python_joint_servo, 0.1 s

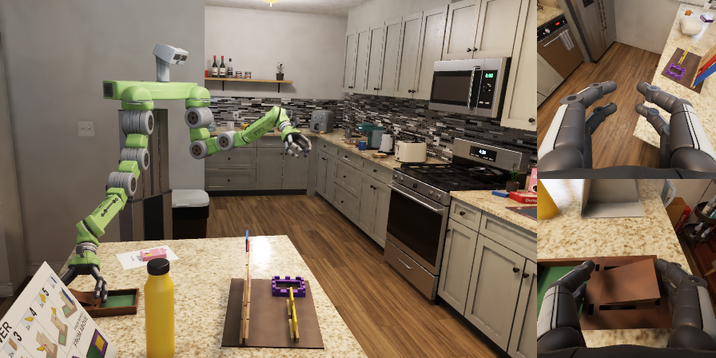R joints 59 20 33 28 32 -34 70, 493 -780 956, 58 -58 -58, -71 -71 0, 85, tips 18 -53 150, 18 48 149, -18 62 147, -18 -67 146. L joints 8 7 92 27 52 -91 92, 718 183 1311, 76 -31 -58, -38 -93 0, 27, tips 18 21 147, 18 -22 147, -18 -22 147, -18 22 147. Torso joints 829. Base. Camera 1552 -1402 1620, -52 82 -24, 84 54 4
right.servo_j([1.024, 0.354, 0.571, 0.493, 0.558, -0.590, 1.223])
right.gripper.move(0.085)
right.move_thumb(0.018, -0.053, 0.150)
right.move_index(0.018, 0.048, 0.149)
right.move_middle(-0.018, 0.062, 0.147)
right.move_ring(-0.018, -0.067, 0.146)
left.servo_j([0.144, 0.120, 1.599, 0.475, 0.912, -1.589, 1.608])
left.gripper.move(0.027)
left.move_thumb(0.018, 0.021, 0.147)
left.move_index(0.018, -0.022, 0.147)
left.move_middle(-0.018, -0.022, 0.147)
left.move_ring(-0.018, 0.022, 0.147)
torso.move(0.829)
base.move(0.000, 0.000, 0.000)

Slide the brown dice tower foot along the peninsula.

right.servo_j([1.027, 0.352, 0.572, 0.496, 0.569, -0.592, 1.217])
right.gripper.move(0.114)
right.move_thumb(0.018, -0.061, 0.146)
right.move_index(0.018, 0.066, 0.144)
right.move_middle(-0.018, 0.062, 0.146)
right.move_ring(-0.018, -0.054, 0.146)
left.servo_j([0.144, 0.116, 1.603, 0.477, 0.912, -1.590, 1.609])
